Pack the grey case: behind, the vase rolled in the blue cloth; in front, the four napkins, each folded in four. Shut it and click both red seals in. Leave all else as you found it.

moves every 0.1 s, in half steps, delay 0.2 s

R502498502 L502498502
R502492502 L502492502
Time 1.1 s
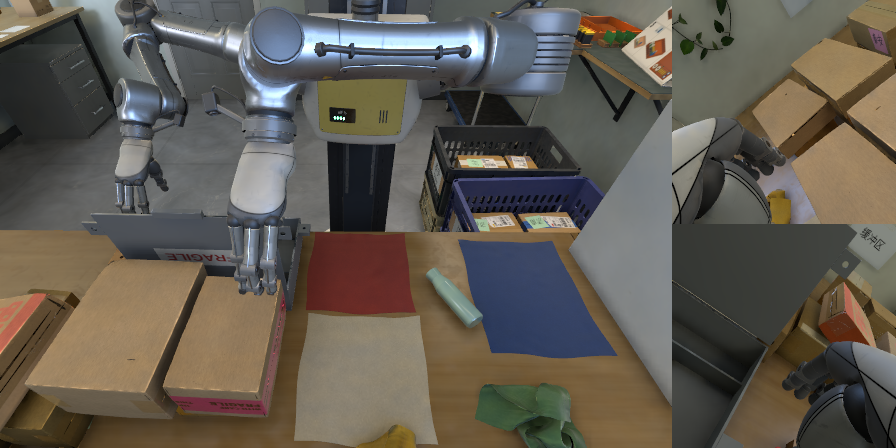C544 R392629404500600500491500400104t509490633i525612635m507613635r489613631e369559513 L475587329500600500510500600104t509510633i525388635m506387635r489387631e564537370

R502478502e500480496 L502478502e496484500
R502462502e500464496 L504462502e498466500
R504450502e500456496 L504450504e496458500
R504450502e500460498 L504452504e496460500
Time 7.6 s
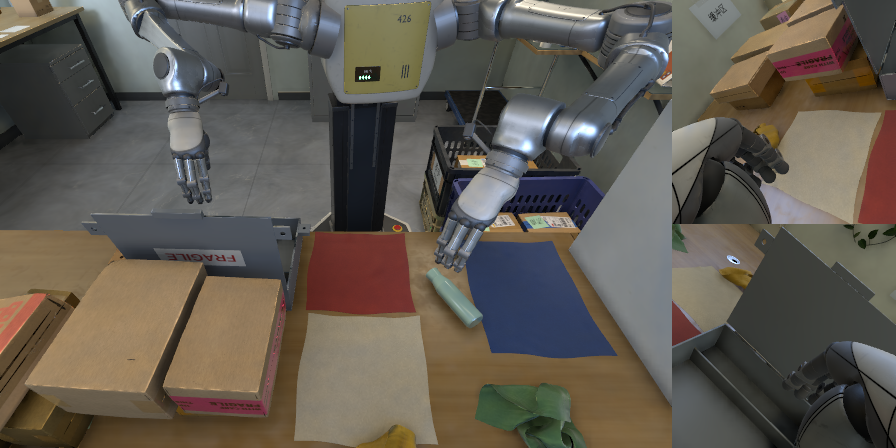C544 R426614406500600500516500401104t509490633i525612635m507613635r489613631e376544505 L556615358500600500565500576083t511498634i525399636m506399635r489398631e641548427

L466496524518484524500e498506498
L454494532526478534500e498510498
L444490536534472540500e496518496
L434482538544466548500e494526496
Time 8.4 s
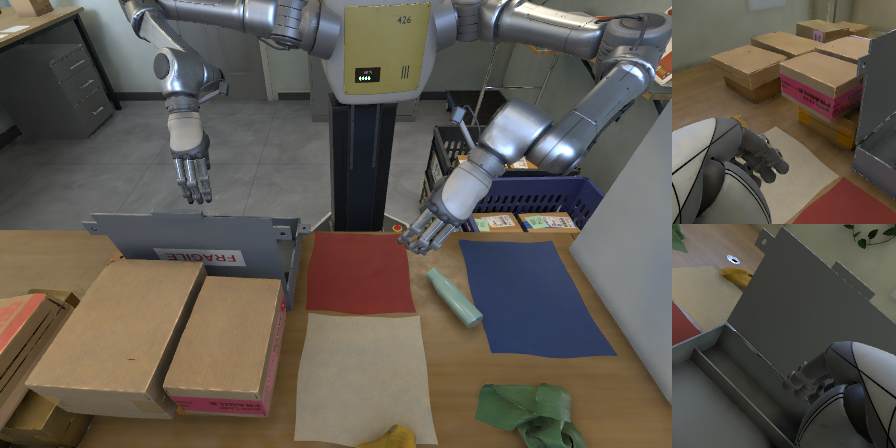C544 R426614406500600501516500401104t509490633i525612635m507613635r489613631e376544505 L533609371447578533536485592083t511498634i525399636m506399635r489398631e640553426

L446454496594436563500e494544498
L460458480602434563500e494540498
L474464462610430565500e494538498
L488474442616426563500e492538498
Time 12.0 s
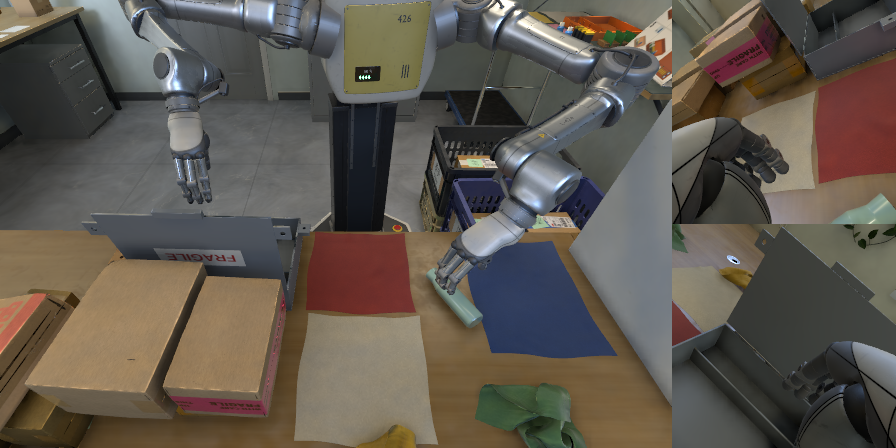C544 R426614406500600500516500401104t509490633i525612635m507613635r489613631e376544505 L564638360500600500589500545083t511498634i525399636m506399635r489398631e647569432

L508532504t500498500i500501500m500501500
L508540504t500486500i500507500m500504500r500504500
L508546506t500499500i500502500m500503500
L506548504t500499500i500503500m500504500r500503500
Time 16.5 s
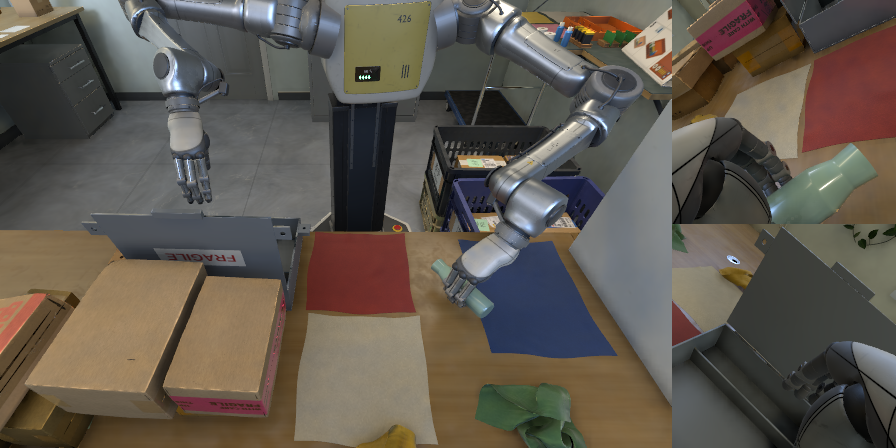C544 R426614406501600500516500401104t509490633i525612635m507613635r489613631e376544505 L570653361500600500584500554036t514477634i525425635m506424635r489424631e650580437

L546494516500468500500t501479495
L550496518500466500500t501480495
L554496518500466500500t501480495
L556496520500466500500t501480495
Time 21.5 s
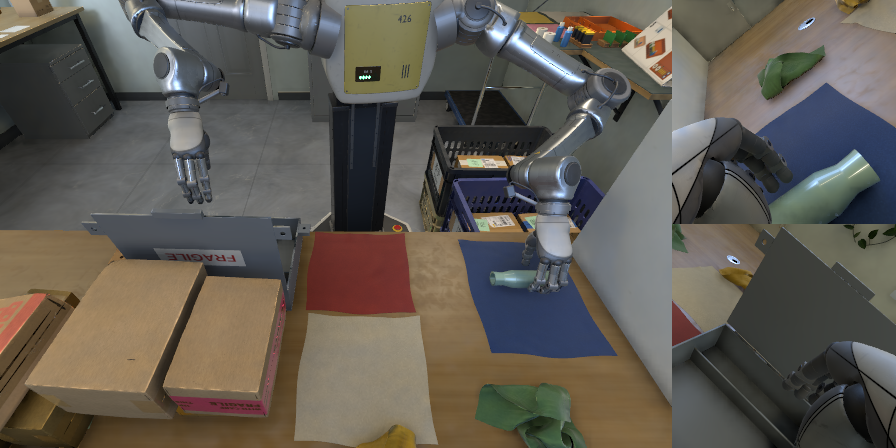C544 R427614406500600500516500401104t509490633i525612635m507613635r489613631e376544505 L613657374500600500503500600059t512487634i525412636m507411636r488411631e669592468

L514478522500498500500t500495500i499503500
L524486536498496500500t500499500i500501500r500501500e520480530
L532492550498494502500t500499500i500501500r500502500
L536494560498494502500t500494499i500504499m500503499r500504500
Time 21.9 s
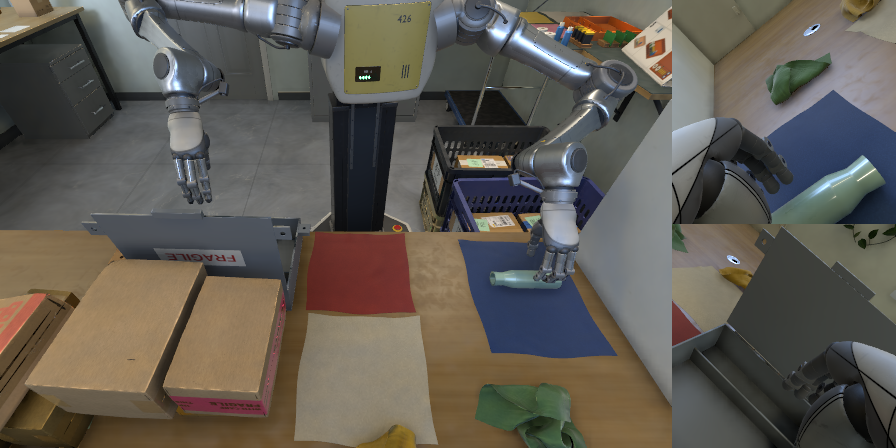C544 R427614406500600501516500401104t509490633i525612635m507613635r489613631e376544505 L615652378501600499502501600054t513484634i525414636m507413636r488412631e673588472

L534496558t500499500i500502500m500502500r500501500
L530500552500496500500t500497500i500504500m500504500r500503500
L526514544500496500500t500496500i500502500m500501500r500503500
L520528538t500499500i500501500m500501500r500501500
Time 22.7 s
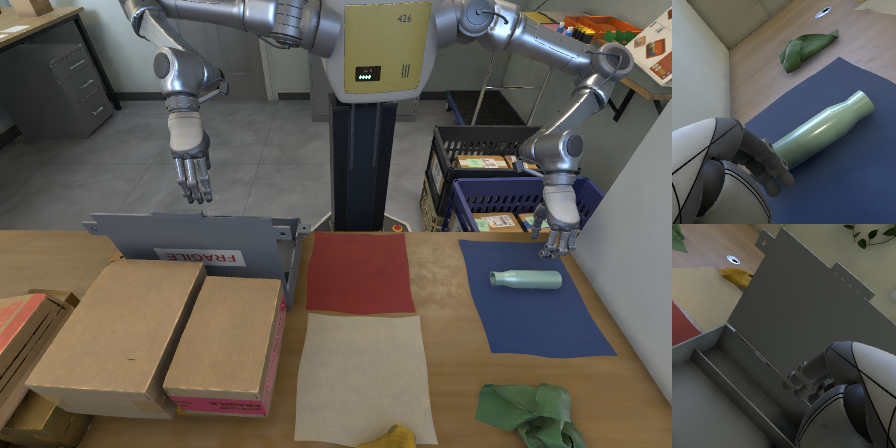C544 R427614406500600500516500401104t509490633i525612635m507613635r489613631e376544505 L627658397500600498496502600045t514479634i525419635m507417635r489419631e679587491

L502512506t500492499i500504499m500503499
Lt500500501i500501500m500501500
Lt500498500i500502500m500501500
L502498502t499504501i500499501m500501501
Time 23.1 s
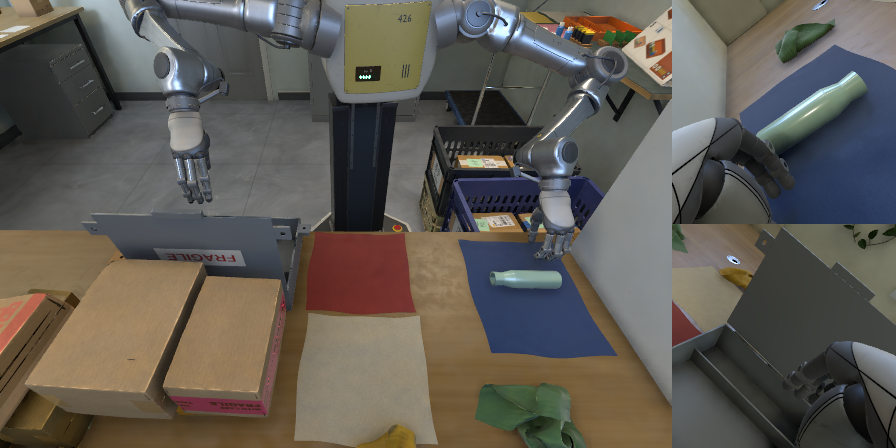C544 R427614406500600500516500401104t509490633i525612635m507613635r489613631e376544505 L627662398500600498496502600037t515474634i525422635m506420635r489419631e679588493

Lt500502500
Li500499500
R500500502500502498500 Lt500501500
R498502500500504498500
R498502500498504496500e498516504
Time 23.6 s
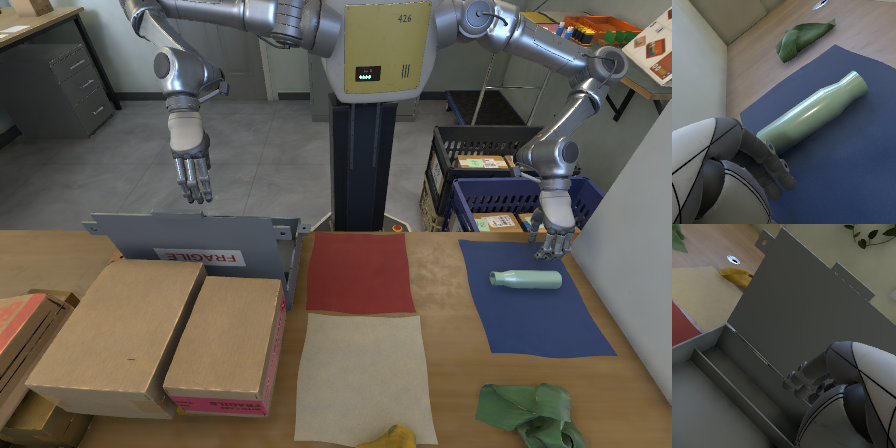C544 R427614406501600501516500401104t509490633i525612635m507613635r489613631e376544505 L627662398500600498496502600041t514478634i525421635m506421636r489420631e679588493

R498502500498506494500e498524506
R498504498500508492500e498526502
R498508496500510492500e496528502
R500510494498510490500e498534502
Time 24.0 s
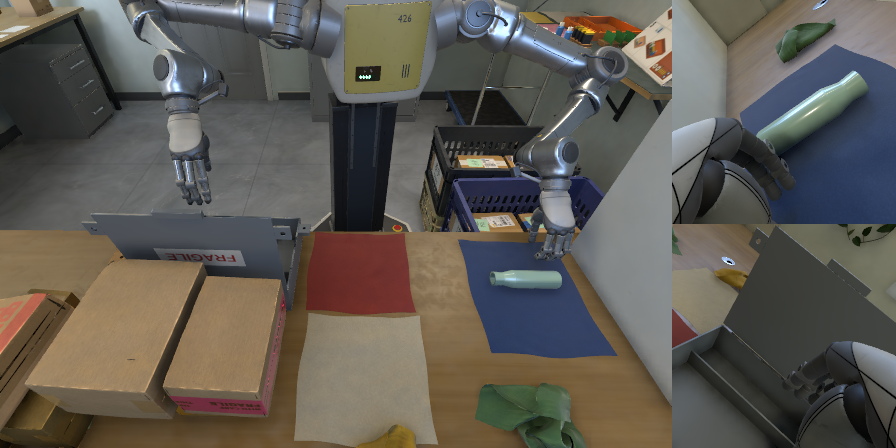C544 R426615406504600500512499401104t509490633i525612635m507613635r489613631e375548506 L627662398500600498496502600041t514478634i525420635m506421636r489420631e679588493

R504512494498510488500e498540502
R508514494500512486500e498544498
R512516490500512484500e500548494
R516520488500512482500e500554494
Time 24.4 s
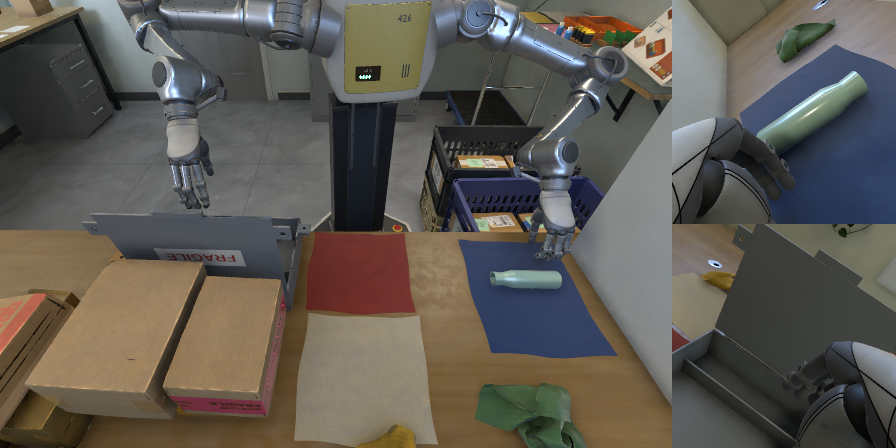C544 R427618404512599499504498400104t509490633i525612635m507613635r489613631e375557506 L627662398500600498496502600041t514478634i525420635m506421636r489420631e679588493

R522522486500512482500e502564488 Le500500494
R532522482502512480500e504568480 L500498502
R542524478502510478500e506568474
R552526476502508476500e510574468
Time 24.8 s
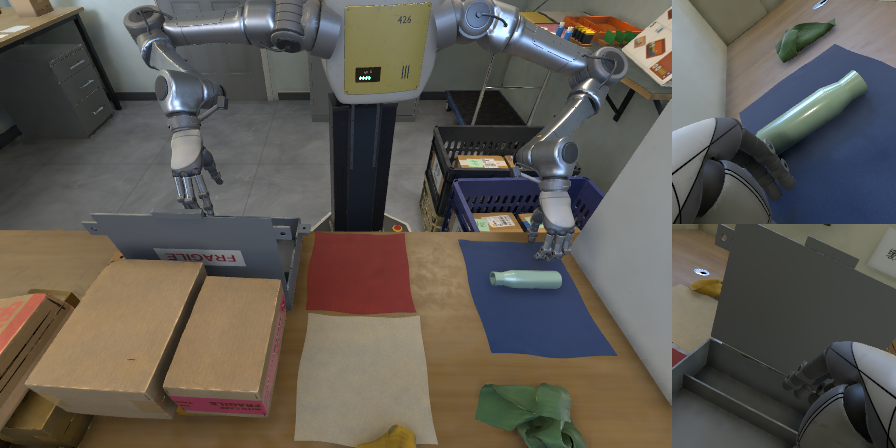C544 R432623401525597498495499400104t509490633i525612635m507613635r489613631e375570504 L627662398500600498496502600041t514478634i525420635m506421636r489420631e679588493

R562524474502506474500e516578460
R574522470504504474500e518578450
R588520467506502474500e524576436
R600516467506498474500e530574430
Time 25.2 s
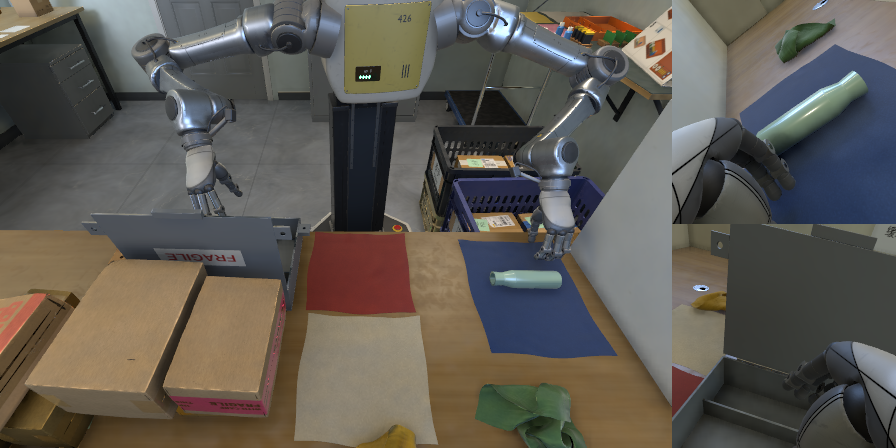C544 R445628395542591498489503401104t509490633i525612635m507613635r489613631e378586495 L627662398500600498496502600041t514478634i525420635m506421636r489420631e679588493

R612512469506496476500e536570420
R622506471506494476500e541564412
R632500475508490478500e547556402
R642492479508486480500e553548394
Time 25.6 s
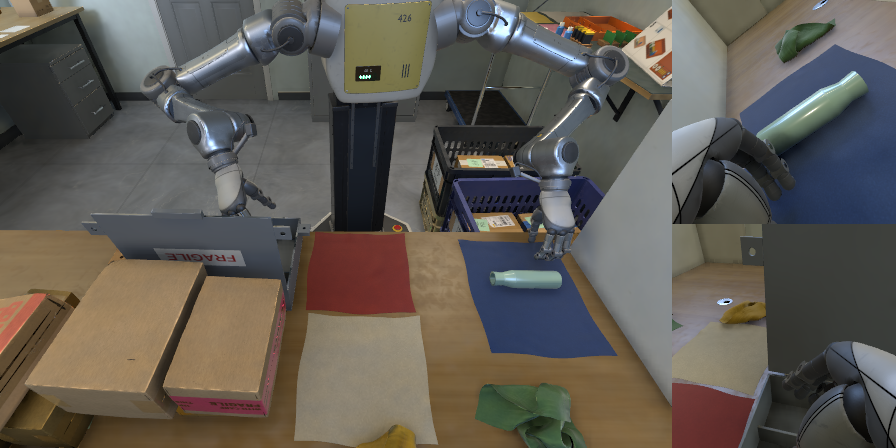C544 R468632387558581503492510401104t509490633i525612635m507613635r489613631e385601478 L627662398500600498496502600041t514478634i525420635m506421636r489420631e679588493

R648486487506484484500e561538390
R650480495506482488500e567526386
R652476505506480490500e571512384
R650474515504478494500e577498382
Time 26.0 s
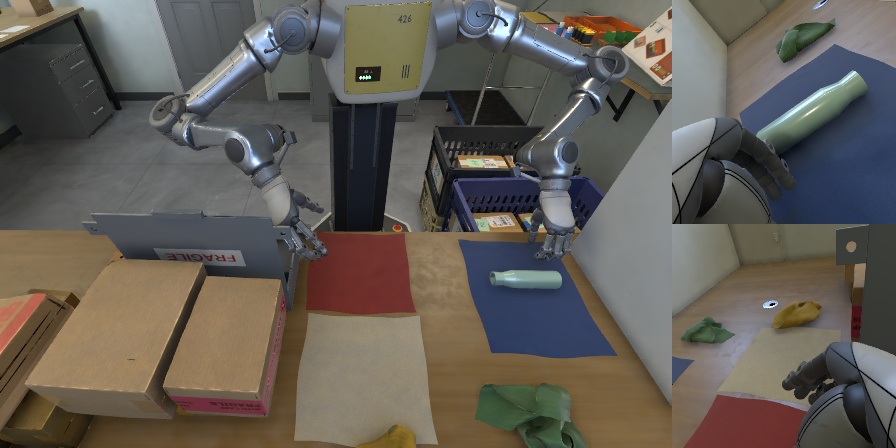C544 R499630383567572515505516401104t509490633i525612635m507613635r489613631e398609454 L627662398500600498496502600041t514478634i525420635m506421636r489420631e679588493

R646472523502476498500e581486383
R638472533502476502500e587474387
R630474541500476506500e589462393
R618478545496478510500e591450399
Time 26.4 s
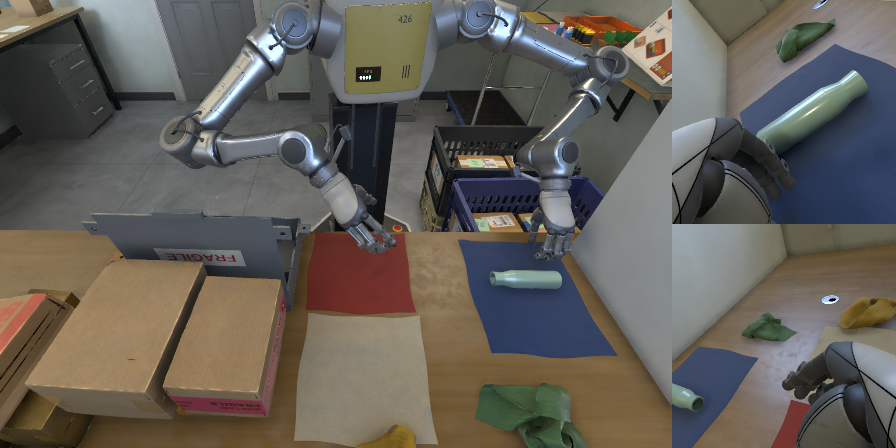C544 R532625387566570529522519404104t509490633i525612635m507613635r489613631e415607428 L627662398500600498496502600041t514478634i525420635m506421636r489420631e679588493

R606482549494478512500e591442409
R592488549492480516500e591432417
R580492548490482518500e590422425
R568496546488482520500e588416435
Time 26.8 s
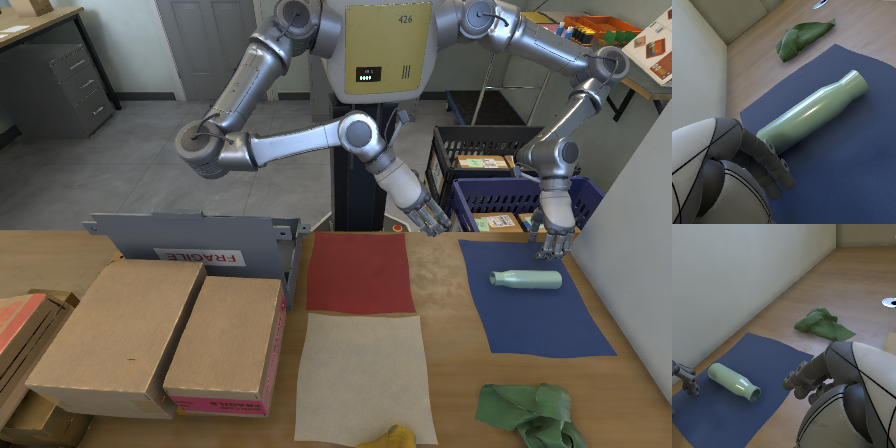C544 R557621397554576537536519409104t509490633i525612635m507613635r489613631e435594408 L628662398500600498496502600041t514478634i525420635m506421636r489420631e679588493

R554500542486484520500e586416447
R542504534484486520500e580414458
R532508528482488520500e578416468
R524508520482490520500e576414476
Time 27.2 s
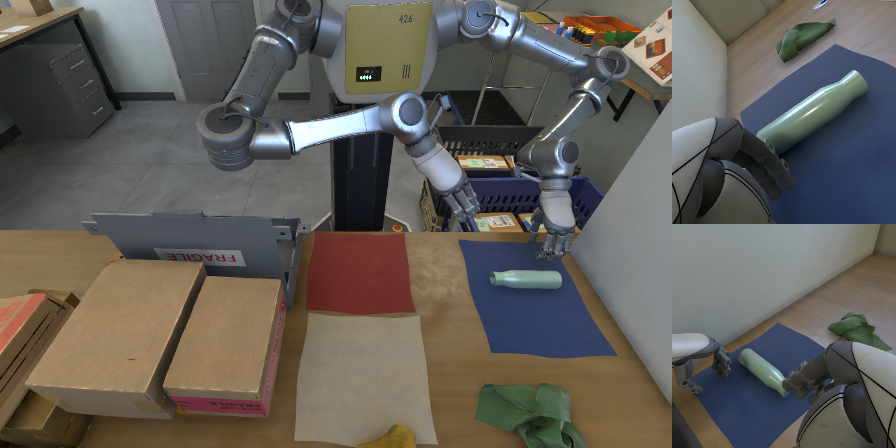C544 R570622406537586535544517412104t509490633i525612635m507613635r489613631e454576396 L628662398500600498496502600041t514478634i525420635m506421636r489420631e679588493

R514508512480494520500e572420484
R508506506480494520500e566422490
R504504500480494518500e558426494
R500504496480496516500e554430500
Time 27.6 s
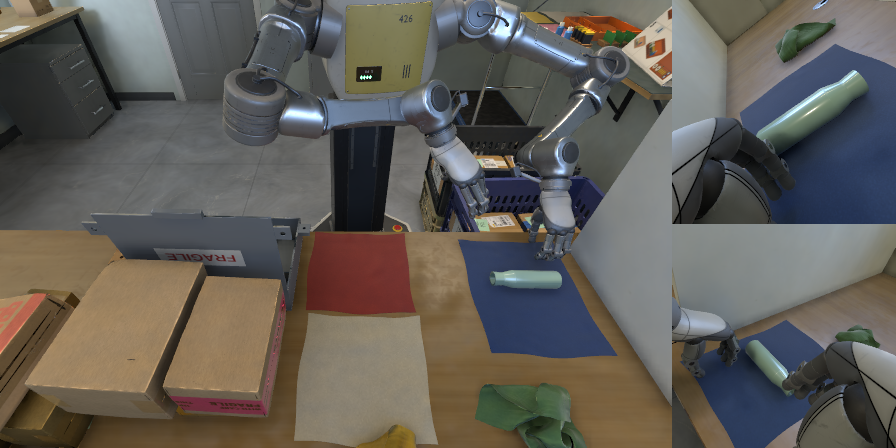C544 R575625408521595524547511413104t509490633i525612635m507613635r489613631e469559392 L628662398500600498496502600041t514478634i525420635m506421636r489420631e679588493

R498502492482498514500e550434504
R496500490484498512500e540444506
R494498488484500510500e538452508
R492498488486500510500e532460508
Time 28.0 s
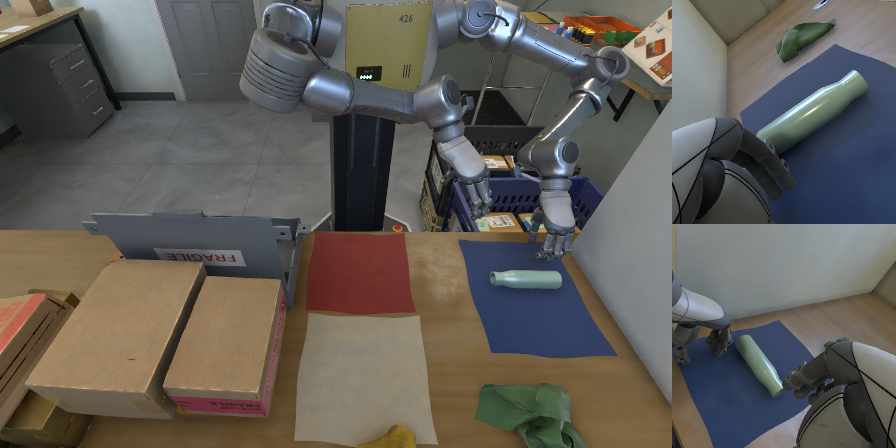C544 R575626406509599511549505413104t509490633i525612635m507613635r489613631e479545393 L628662399500600498496502600041t514478634i525420635m506421636r489420631e679588493

R494496488488500508500e528468508
R494498492490500506500e520476506
R496496494e514482506
R496498498496500502500
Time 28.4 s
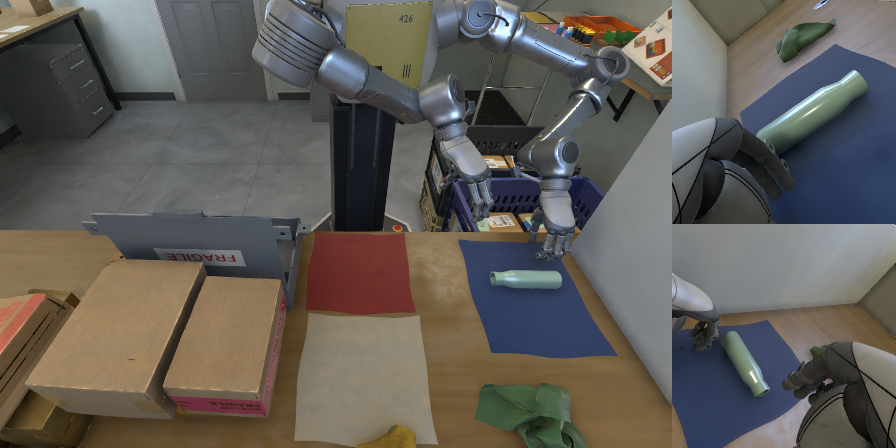C544 R574626403502600501549500413104t509490633i525612635m507613635r489613631e485537394 L628662399500600498496502600041t514478634i525420635m506421636r489420631e679588493

hold
hold
hold
hold
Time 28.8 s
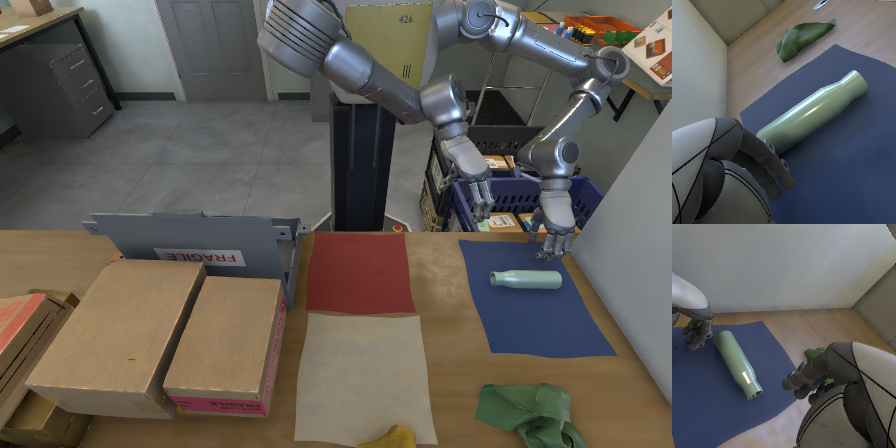C544 R573626402501600499549498413104t509490633i525612635m507613635r489613631e486536395 L628662398500600498496502600041t514478634i525420635m506421636r489420631e679588493

R496498502
hold
R496498502
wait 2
R504504502t500501500i500499500m500499500r500499500
R512512502t500506502i500497501m500498500r500496500
R520522502t500528504i499485504m500491501r500494500
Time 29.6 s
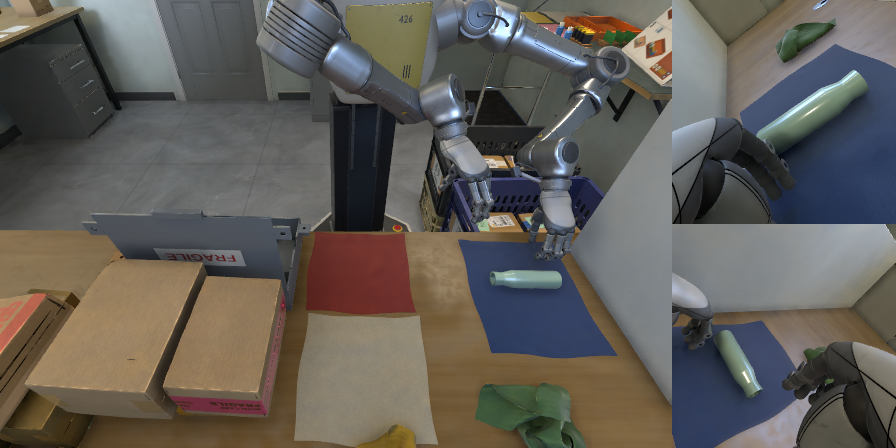C544 R573626402501600499549498413104t509490633i525612635m507612635r489613631e486536395 L628662398500600498496502600041t514478634i525420635m506421636r489420631e679588493

R526530500t500503500i500497500m500498500r500498500
R530536500500502500500t500498498i500497499m500497500r500497500
R532540500t499493497i501498498m500495499r500494500e542534506
R532542500t500502499i500493499m500491500r500491500e538538506
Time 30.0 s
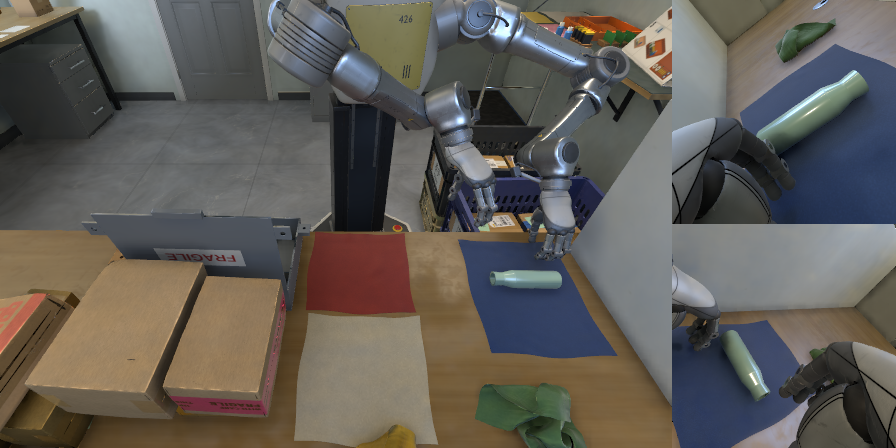C544 R578632402501600499548499413087t511503636i524603637m506608636r489608631e492543395 L628662398500600498496502600041t514478634i525420635m506421636r489420631e679588493

R530544500498502498500t501507500i500491500m500490500r500490500e536540506
R526544500498504498500t502509500i500490500m500490500r500490500
R524544502t502510500i500495500m500490500r500490500
R522544502500502500500t502511500i500496500m500489500r500490500
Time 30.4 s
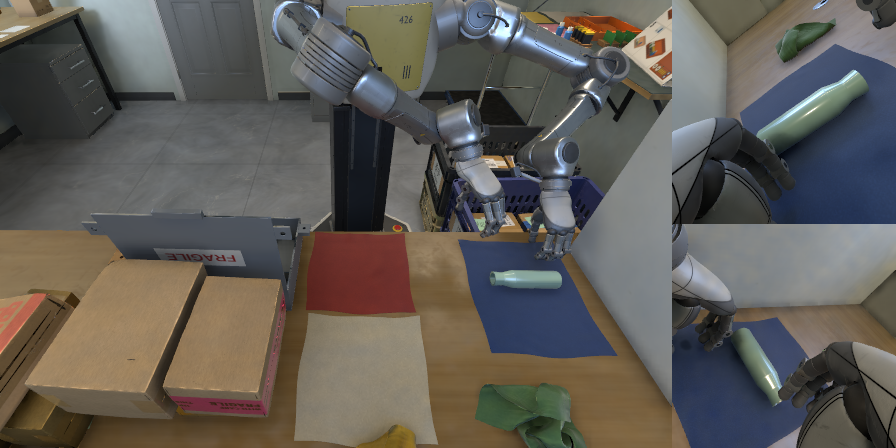C544 R585641401501600498547498412076t511504634i525595636m506597635r489597631e500550396 L628662398500600498496502600041t514478634i525420635m506421636r489420631e679588493

R520544502t502510500i500496500m500495500r500495500
R516544502500502498500t501504500i500496500m500495500r500495500e524540510
R514544502t500503500i500495500m500495500r500495500
R512540502t500503500i500495500m500495500r500495500
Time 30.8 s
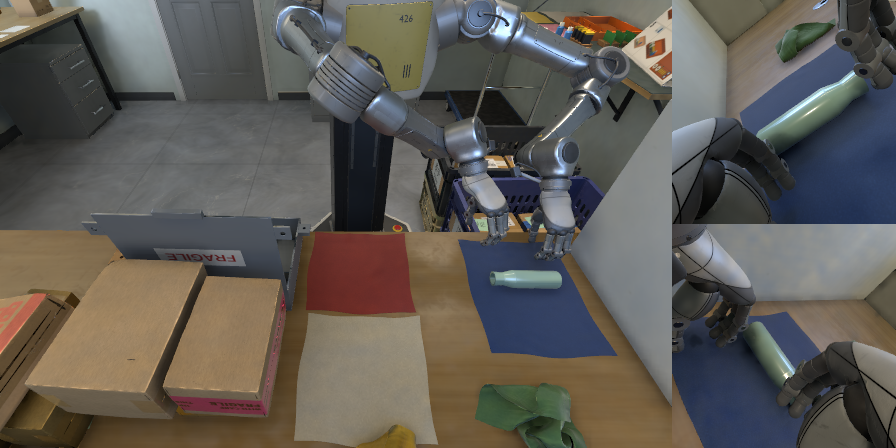C544 R590652402500600499546499411054t513517634i525588636m506586635r489587631e505559398 L628662398500600498496502600041t514478634i525420635m506421636r489420631e679588493

R508534500i500495500m500496500r500496500
R504526502500502500500t501503500i500495500
R502516502t501513498i500492499m500496499
R500506502t500500501i500498500m500499500
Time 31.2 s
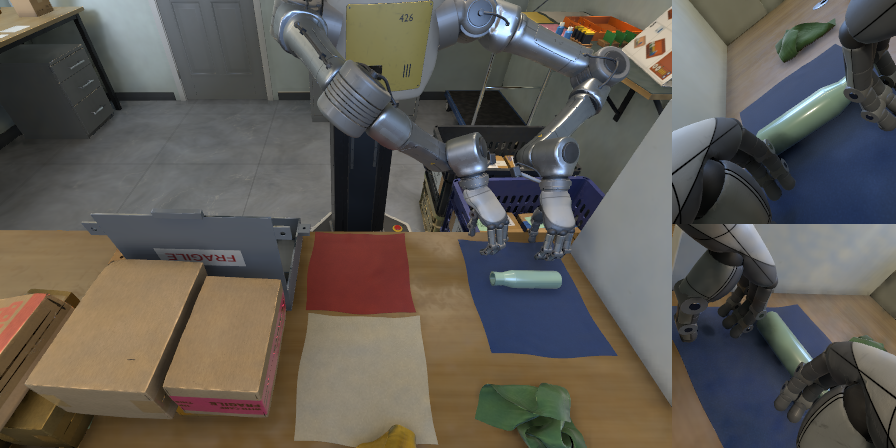C544 R593660401501600499545499411046t514520634i525582636m506580635r489581631e508566399 L628662398500600498496502600041t514478634i525420635m506421636r489420631e679588493

Rt500498501
R498498502
Rm500501500
R498500502
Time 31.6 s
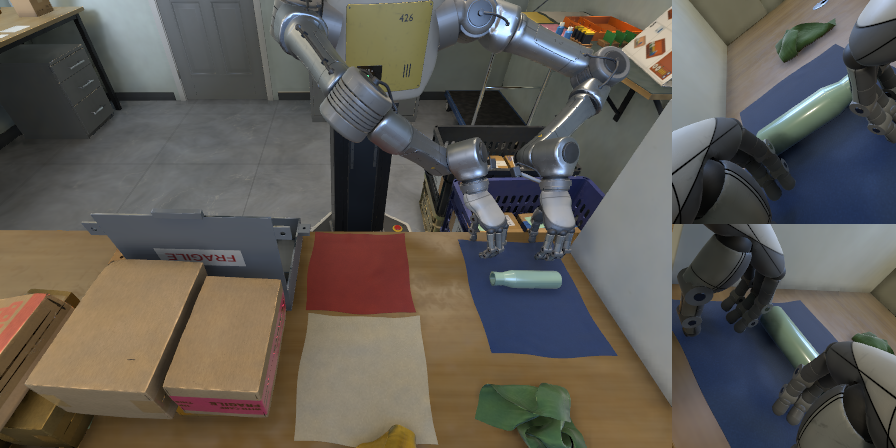C544 R593662402500600499544499410041t514522634i525579636m506579635r489580631e508567400 L628662398500600498496502600041t514478634i525420635m506421636r489420631e679588493

R498506502 L498506502
R498512502 L498512502
R498508502 L498510500
R498502500
hold
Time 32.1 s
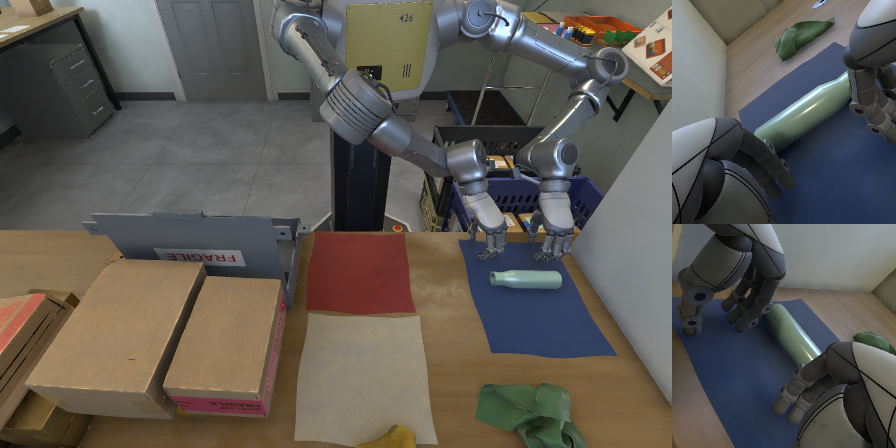C544 R594664402500600499544499410042t514522634i525579636m506580635r489580631e508569400 L628664398500600498496502600041t514478634i525420635m506421636r489420631e678589493

hold
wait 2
L496498502
hold
L496496502
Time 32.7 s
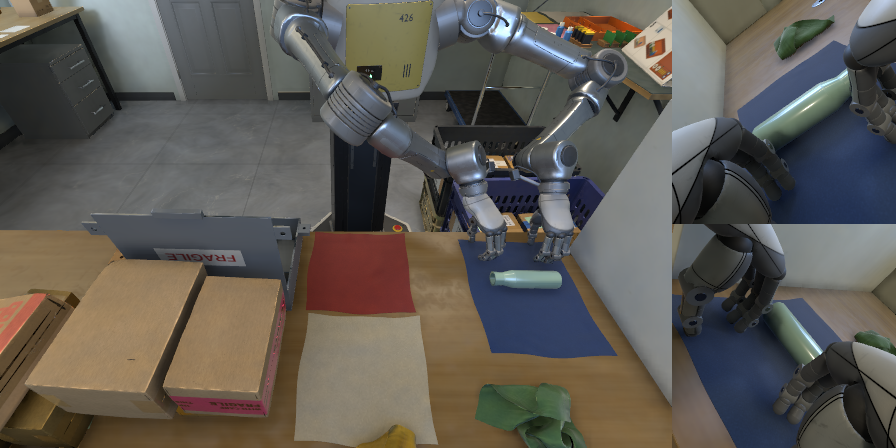C544 R594664401500600499544499410042t514522634i525579636m506580635r489580631e508569400 L627664398500600498496502600041t514478634i525420635m506421636r489420631e678589493

hold
hold
hold
R498502502e506500502 L498502500
R498506502e506502502 L498506500
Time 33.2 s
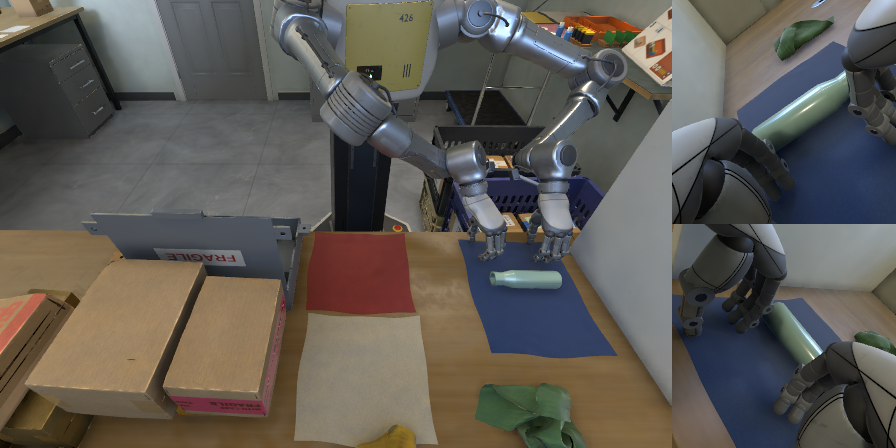C544 R594664401500600499544499410042t514522634i525579636m506580635r489580631e508569400 L627664398500600498496502600041t514478634i525420635m506421636r489420631e678589493

L498504502
hold
R498502500
hold
Rt500502500i500498500m500498500r500498500 Lt500499500i500501500m500502500r500501500
